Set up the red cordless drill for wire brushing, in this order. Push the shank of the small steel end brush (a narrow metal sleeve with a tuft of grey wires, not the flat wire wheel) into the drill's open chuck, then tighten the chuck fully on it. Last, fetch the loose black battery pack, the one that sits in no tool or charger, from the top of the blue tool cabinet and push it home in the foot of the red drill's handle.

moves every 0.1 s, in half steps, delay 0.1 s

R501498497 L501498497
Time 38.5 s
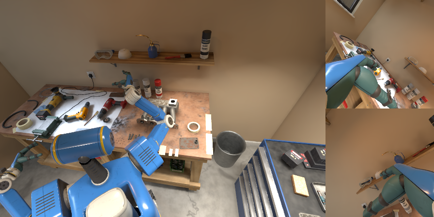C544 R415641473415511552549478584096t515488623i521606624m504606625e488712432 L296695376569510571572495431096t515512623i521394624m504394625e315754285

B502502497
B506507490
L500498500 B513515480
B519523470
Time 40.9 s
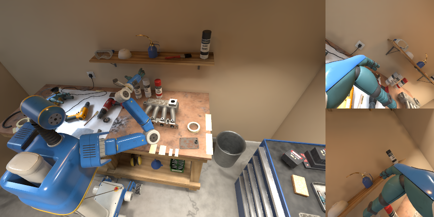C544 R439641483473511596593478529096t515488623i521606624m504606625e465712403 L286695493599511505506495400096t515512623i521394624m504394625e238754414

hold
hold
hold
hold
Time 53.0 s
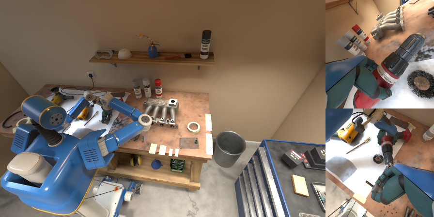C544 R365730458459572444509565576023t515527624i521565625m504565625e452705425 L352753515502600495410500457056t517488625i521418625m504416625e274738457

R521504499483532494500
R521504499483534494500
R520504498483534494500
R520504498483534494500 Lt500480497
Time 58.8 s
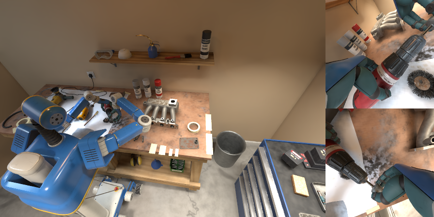C544 R373742474425558467557581512023t515527624i520564625m504565625e451707426 L352753515502600495410500456056t514489625i521418625m504416625e274738457

R497496495
R497496495
hold
Lt503480497m500506500
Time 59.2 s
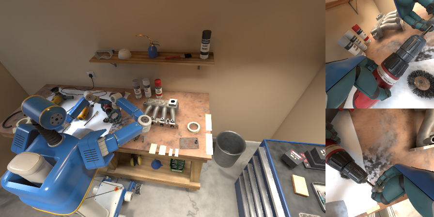C544 R372742473425558467557581512023t515527624i520565625m504565625e451707426 L352753515502600495410500456056t514489625i521418625m504416625e274738457

hold
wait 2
R498496497
R497496495
hold
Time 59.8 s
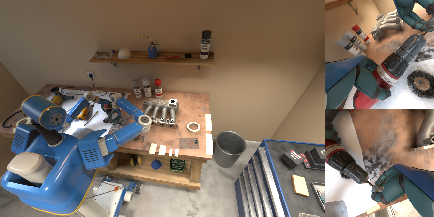C544 R372742473425558467557581512023t515527624i520565625m504565625e451707426 L352753515502600495410500457056t515488625i521418625m504416626e274738457

hold
R498496497
hold
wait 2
R498496501t501520494i500487496
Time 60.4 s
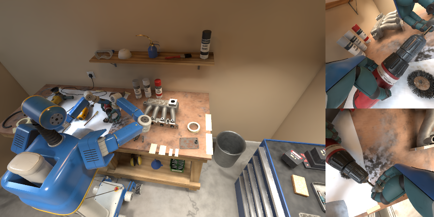C544 R372742473425558467557581512023t516527624i520565625m504565625e451707426 L352753515502600495410500457056t515488625i521418625m504416626e274738457

R498496504t501521494
R495496508
R493498509
R491500512
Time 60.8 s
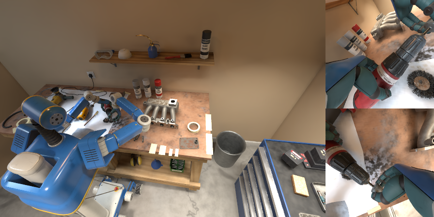C544 R371742475425558467557581512023t515527624i521565625m504565625e449707428 L352753515502600496410500457056t515488625i521418625m504416626e274738457

R491500512
R493500511
R494498506
R496498505
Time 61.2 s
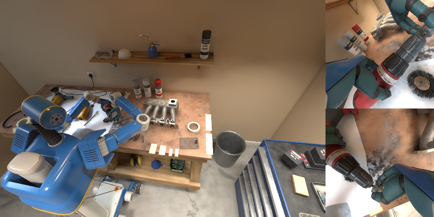C544 R370743478425558467557581512023t515527624i521565625m504565625e447707430 L352753515502600495410500457056t515488625i521418625m504416626e274738457

R495498503
hold
R499496498
hold
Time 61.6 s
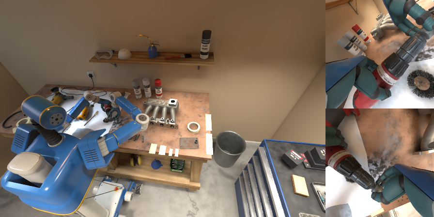C544 R370743479425558467557581512023t515527624i521565625m504565625e447707430 L352753515502600495410500457056t515488625i521418625m504416626e274738457

L500490496
hold
R498496497
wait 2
Rt501511497i500493498m500497499
R500496496t500499500i500499500m500499500
Rt500498500i500502500m500502500
Rt500496500i500504500m500504500 Lt504480497m500507499
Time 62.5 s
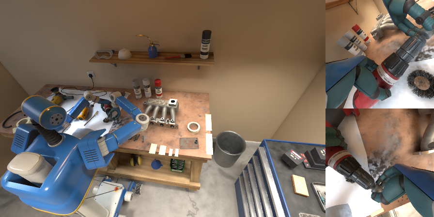C544 R370743479425558467557581512026t515525624i521566626m504566625e447707430 L352753515502600495410500457056t515488625i521418625m504416626e274738457

Rt500491500i500511500m500511500
Rt500482500i500522499m500520500
Rt500485500i500517500m500516500
Rt500491500i500509500
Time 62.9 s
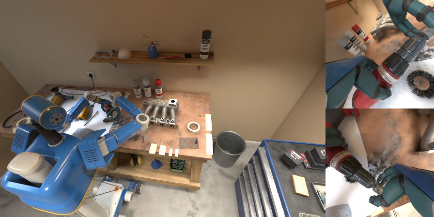C544 R370743479425558467557581512060t515510625i521586625m504584626e447707430 L352753515502600495410500457056t516488625i521418625m504416626e274738457

Ri500501500
hold
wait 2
R499496494
Lt500481497
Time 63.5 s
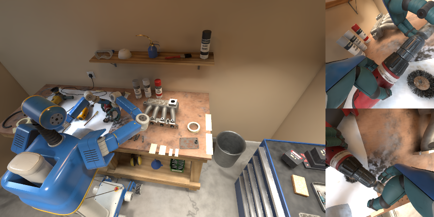C544 R370743479425558467557581512064t515507624i521586625m504586625e447707430 L352753515502600495410499457056t517488625i521418625m504416626e274738457

hold
R501496495
R500496496501506502500
R500496496502516508500
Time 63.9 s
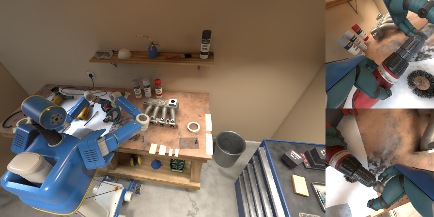C544 R370743479425558468557581512064t515507625i521586625m504586625e447708430 L352753515502600495410499456056t516488624i521418625m504416626e274738457

R498498497504526511500
R499500498505532513500
R499500498505532513500
R496500498504532514500
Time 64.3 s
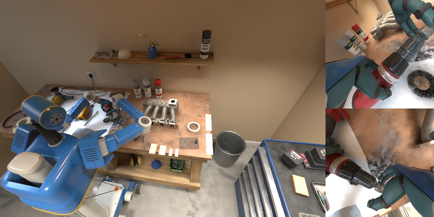C544 R369743480415551486551586503064t515507625i521586625m504586625e452711424 L352753515502600495410499456056t516488624i521418625m504416626e274738457

R496498498505532516500
R496498498505532516500
R496500498505532513500 Lt499481497
R496500498505534513500
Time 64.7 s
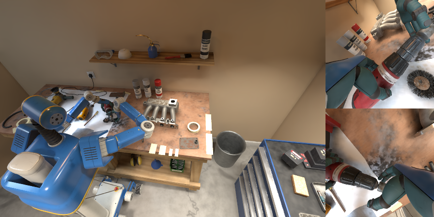C544 R368743481410542508542591495064t515507625i521586625m504586625e456715418 L352753515502600495410499456056t516488624i521418625m504416626e274738457

R495500499505534516500
R493500500505532516500
R492502502504532514500
R491502508505532513500
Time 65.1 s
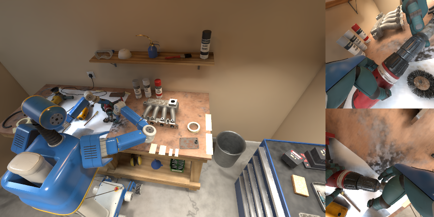C544 R367744483410532530530595489064t515507625i521586625m504586625e458719412 L352753515502600495410499456056t515488624i521418625m504416626e274738457

R488502512504526511500
R488502514
R489502513
hold
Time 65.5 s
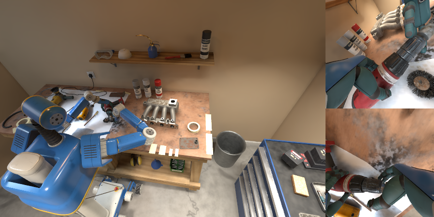C544 R365745487413527541524596488064t515507625i521586625m504586625e457722411 L352753515502600495410499456056t515488624i521418625m504416626e274738457

R497496499
hold
hold
hold
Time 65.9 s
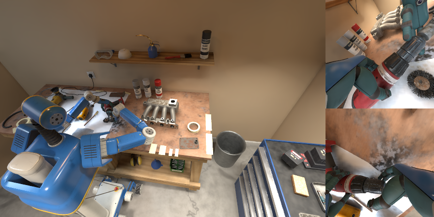C544 R365745487413527541524596488064t515507625i521586625m504586625e456722412 L352753515502600495410499456056t515488624i521418625m504416626e274738457

hold
R500500496503500501500t500506500i500494500m500494500 Lt501475496i500517498m501509499
R501504495505498501500t500512500i500488500m500488500 Lt503458488i500528494m501515497
R503504493507498503500t500512500i500488500m500488500 Lt505445478i499538489m501520495
R504504495507498503500t500511500i500489500m500489500 Lt505444477
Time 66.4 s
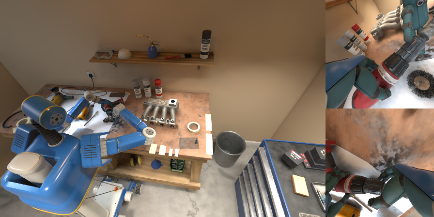C544 R365746487412525541523597490048t515515625i521578625m504578626e457723410 L352753515502600495410499456055t515488624i521419626m504417626e274738457

Rt500504500i500495500m500495500 Lt506444476i499539488m500522495
Rt500503500i500496500m500496500 Li501540487m501522494
Rt501518496i500488497m501494498
R497496495501498497500t504537486i499475492m501488495
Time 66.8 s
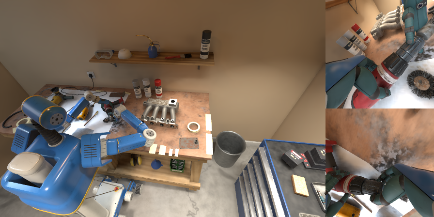C544 R366747487412523541522597492035t515521625i521571626m504570625e457724409 L352753515502600495410499456054t516487624i523418626m505417626e274738457

R498492497505498492500t506545479i499470488m501486494 L499486494502500499500
R499488498508496486500t505538485i499474491m500489496 L499482494
R499486498512496477500t504534487i499475492m500488496 L499480494504502500500
R497482499516494467500t503528491i499479494m500490497 L497476495507502500500
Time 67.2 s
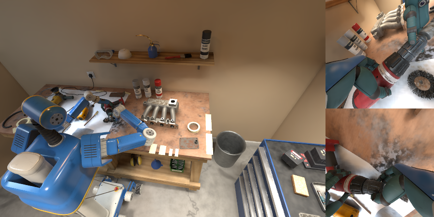C544 R366746487412528540529596496031t515524624i521571625m504568625e457722411 L352752515501600496411499455054t516487625i525419626m506416626e274737457

R497478499518492464500t502522494i500484496m501493498 L497470495507500500500
R497470499518492464500t502515497i500488498m501495499 L497464495506500499500
R497466499518492464500t501511497i500491498m500497499 L497460495508500498500
R496464500519490465500t501509499i500493499m500498500 L496456498508500498500
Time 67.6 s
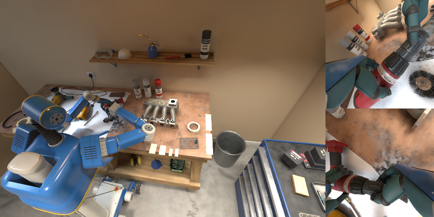C544 R366742487419544539551586509032t515522625i521570625m504568625e455715418 L351749515500600500411500454054t516487624i525419626m506416626e273736458

R496460500519490465500t500507499i500495499m500499500 L496452498509498499500
R496458500519490465500t500508499i500494499e485452537 L496448498509498499500
R497454502521490464500 L495446496509498499500
R497454502522490466500 L493446497508496498500t506444476m498523494
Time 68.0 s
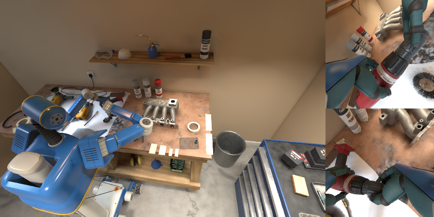C544 R366736488429557541569569523033t515520625i521570626m504568625e452706425 L351742516499600504412501452054t516487624i526419626m506416626e273733459

R495452503520490467500 L493444497510496497500
R495452503520488467500 L495444499510496497500
R495450503520486467500 L493442500507494496500
R495452503521486469500 L493440500507494496500
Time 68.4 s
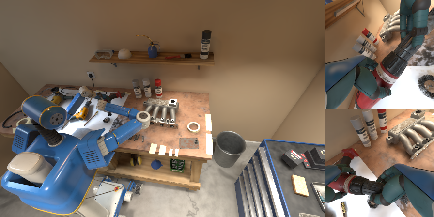C544 R366727490440566544580547537033t515520625i521570626m504568625e449698431 L350734517500600509414504449054t516487625i526419626m506416626e273730461

R496450505524488470500 L493438500509492495500
R496452505524488470500t501510498 L492442498509492495500t507444475
R496452505524486470500 L492442498509492495500
R496454505522486471500 L492442498509492495500
